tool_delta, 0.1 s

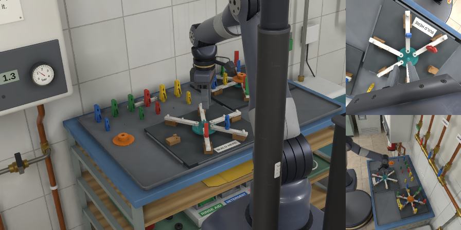R 66 662 1311, 1 100 0, -24 0 -97, 24. Base. Camera 772, -3 47 88, 100 6 0

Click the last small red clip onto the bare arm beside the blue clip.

R447472507501499473502 B500500500
